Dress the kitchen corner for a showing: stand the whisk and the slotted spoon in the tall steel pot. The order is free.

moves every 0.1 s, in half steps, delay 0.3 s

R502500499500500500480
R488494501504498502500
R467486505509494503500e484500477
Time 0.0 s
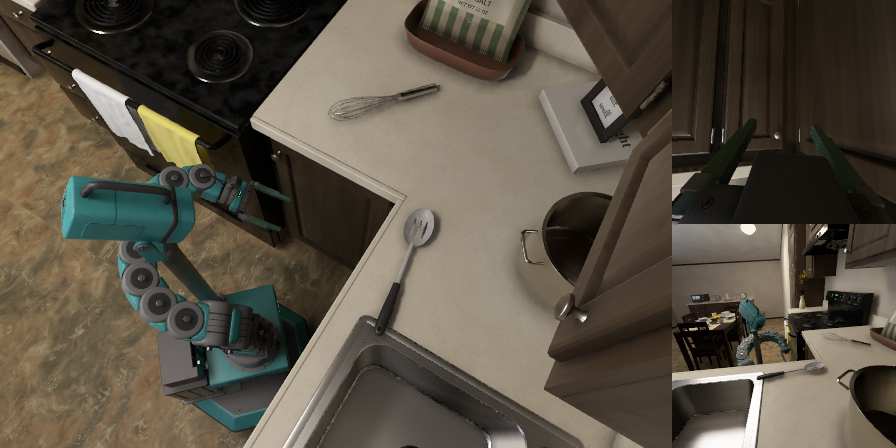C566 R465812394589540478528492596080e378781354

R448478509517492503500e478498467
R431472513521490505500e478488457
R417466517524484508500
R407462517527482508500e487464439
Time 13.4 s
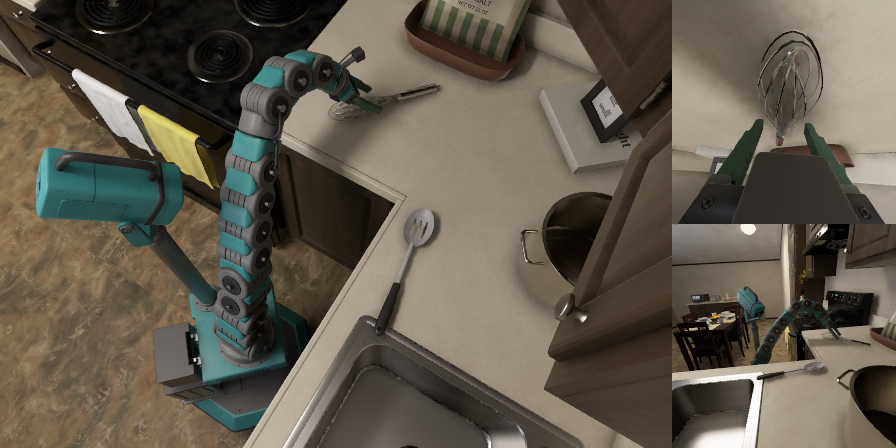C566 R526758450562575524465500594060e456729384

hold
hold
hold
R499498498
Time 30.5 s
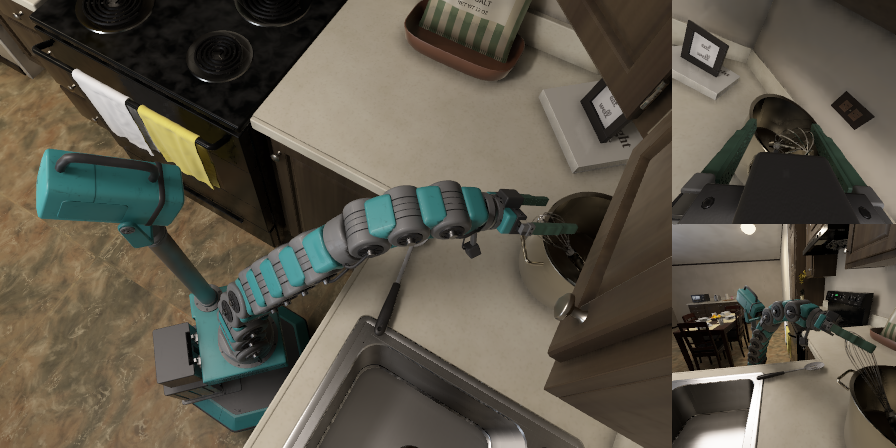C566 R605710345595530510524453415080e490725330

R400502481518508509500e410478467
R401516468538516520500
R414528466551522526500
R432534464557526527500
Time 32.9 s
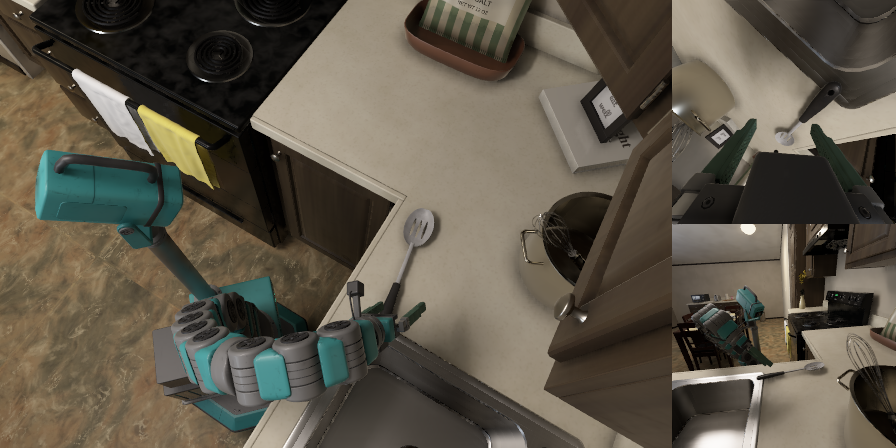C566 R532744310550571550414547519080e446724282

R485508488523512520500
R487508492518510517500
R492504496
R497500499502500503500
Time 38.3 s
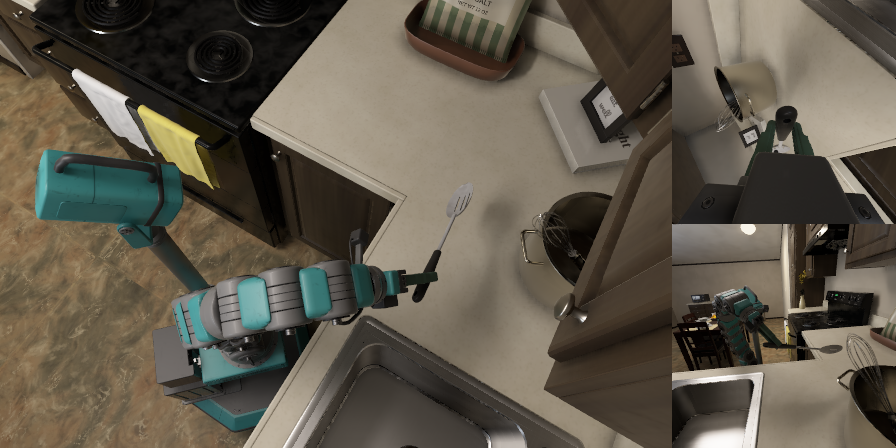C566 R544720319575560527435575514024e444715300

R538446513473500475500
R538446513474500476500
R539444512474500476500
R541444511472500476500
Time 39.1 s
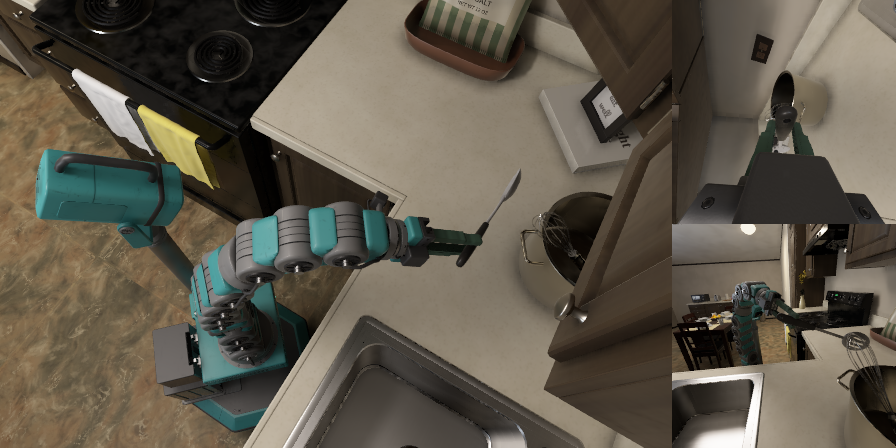C566 R560696325593536506466591478024e452713317

R547462502469500480500
R545468499469500482500
R543474495471500486500
R540486492473500489500
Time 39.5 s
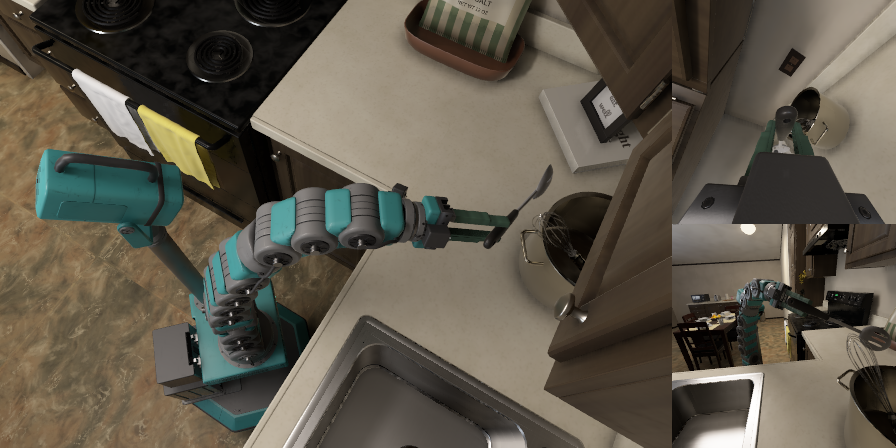C566 R570685328598521500481589458024e459714323

R535492488474500491500
R528496488477500494500
R524500489481500496500
R519500489483500497500
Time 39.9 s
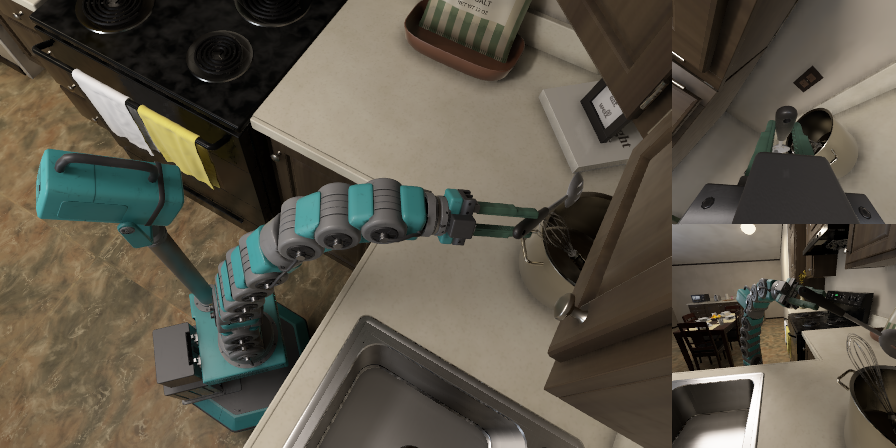C566 R580681327599511496489578439024e467715325

R513500491487500499500
hold
hold
hold
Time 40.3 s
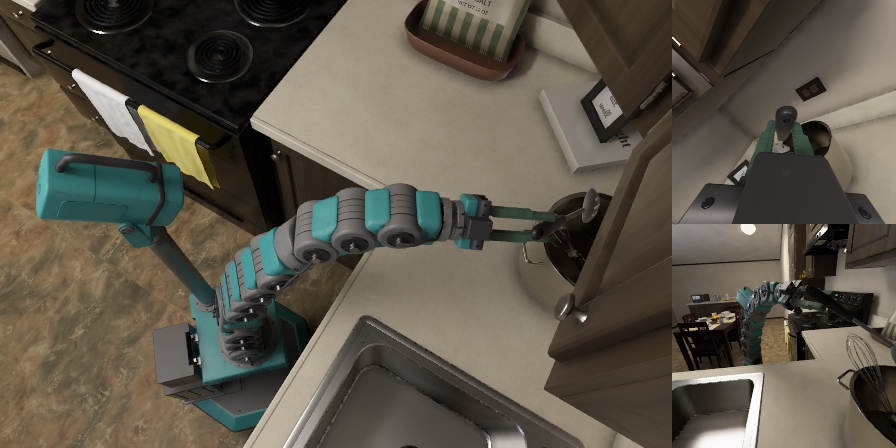C566 R586681325600507495491568427024e471717325

hold
R499498498
hold
R498498497
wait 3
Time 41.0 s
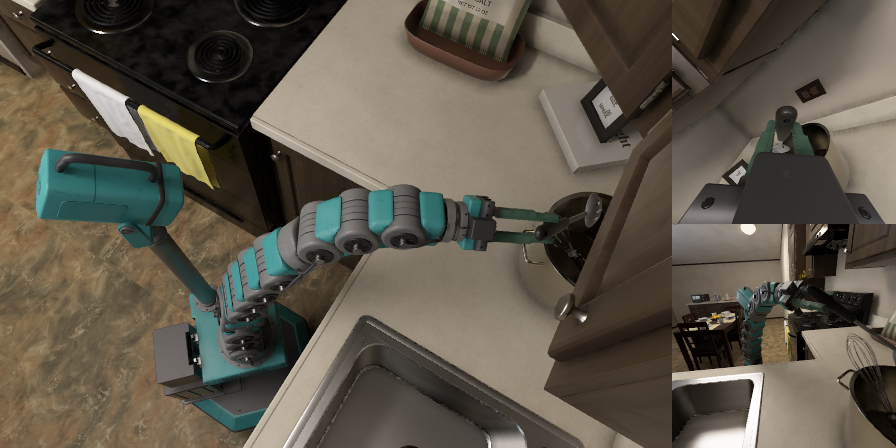C566 R587681325600507494491566425024e472717325

R509502492492500498500
R522506485480498499500
R532512483472498502500
R535518481468496502500
R534526479466494506500
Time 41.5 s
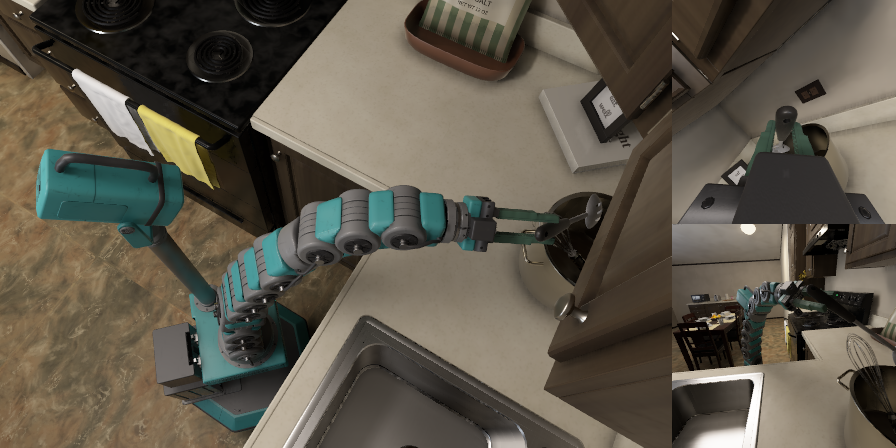C566 R588681325600507494491564424024e473717325

R531532479465492509500
R527538482466490511500
R520542487469490511500
R514542493475490512500
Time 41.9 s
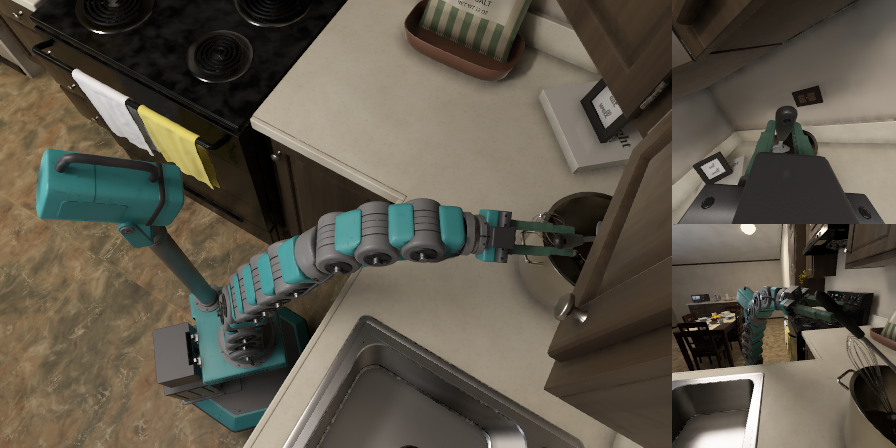C566 R596686321600509496492544410024e480719322

R512542497480488513500
R512540499485488513500
R510534500488490511500
R508530502494494509500
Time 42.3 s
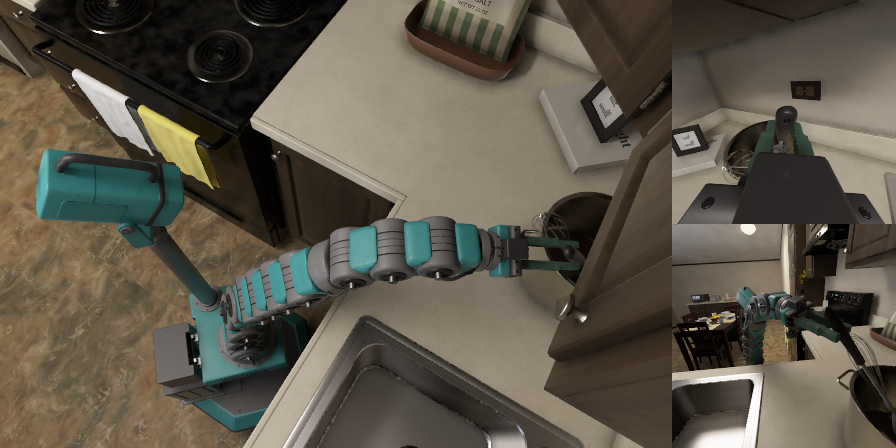C566 R601695318599517500497521402024e485722319

R507526500499496506500
R507518500499498503500
R506510498498498501500
R503504501
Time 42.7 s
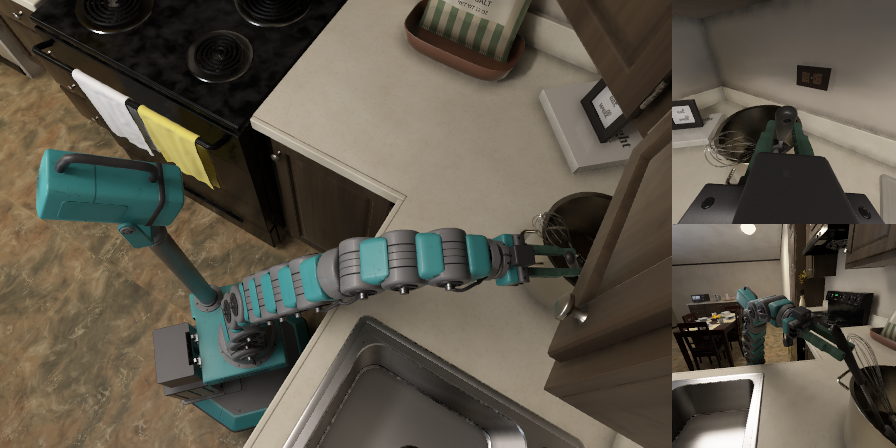C566 R604703319596526505503512401024e489724317

hold
hold
hold
R499498498501500502536
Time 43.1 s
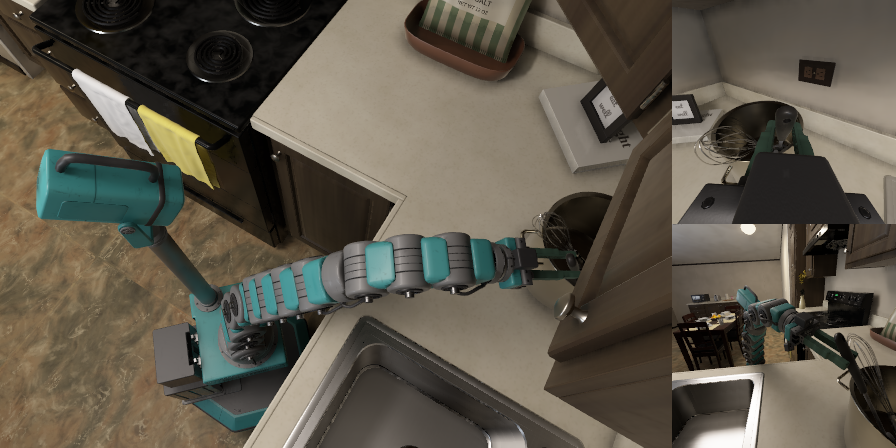C566 R606706319596527507504511401024e489724316

hold
hold
hold
hold
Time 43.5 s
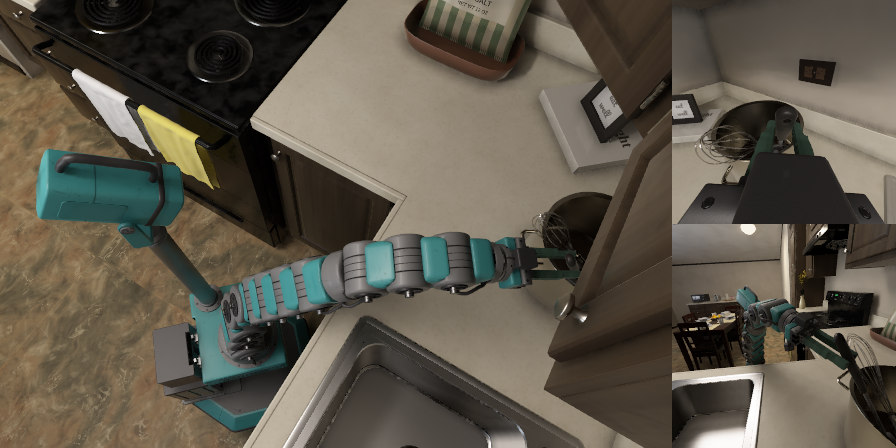C566 R605706319596527507504511401024e490724316

hold
hold
hold
hold
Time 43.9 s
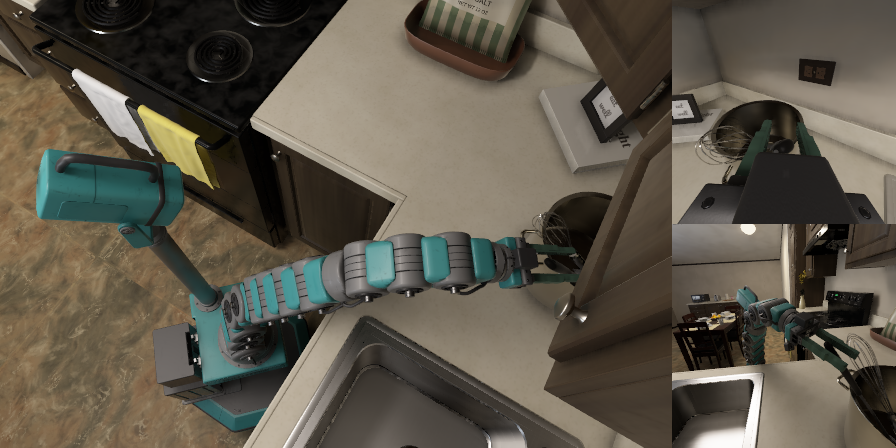C566 R605706319596528507504511401041e490724317

hold
R493498497
R476496497
R456494496
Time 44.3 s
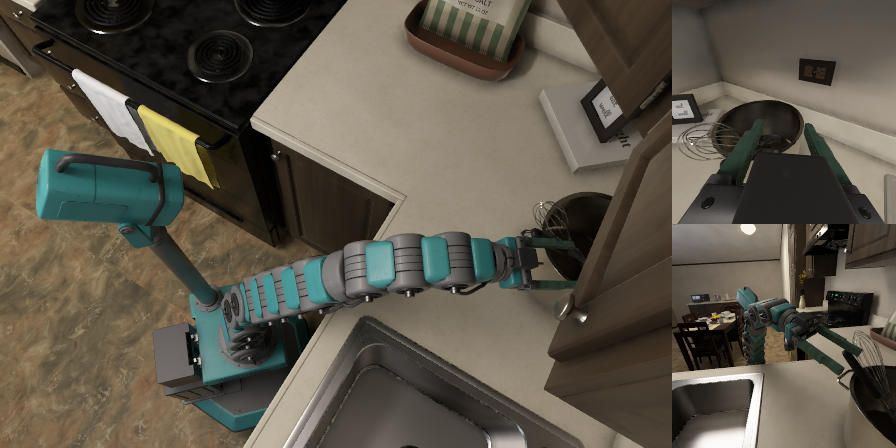C566 R605706319596528507504511401060e490724317

R435490493
R425492493
R415488492
R413488493
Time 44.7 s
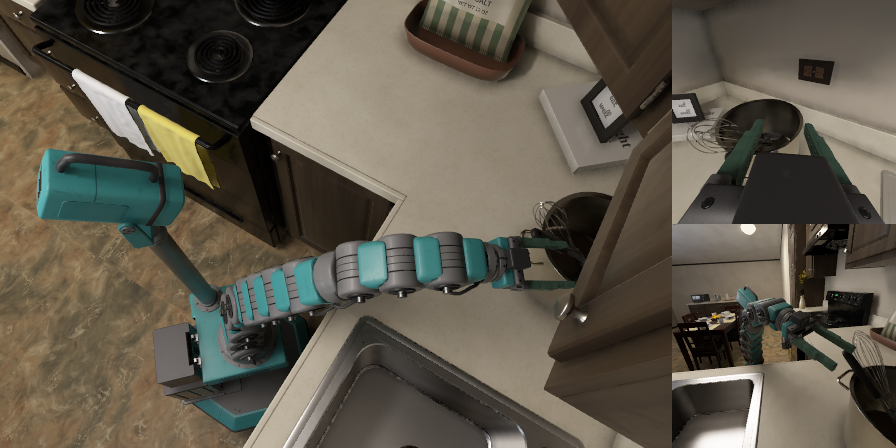C566 R601706319596527507504511401060e484722315

R419490494
R426488494
R437492497
R446488495
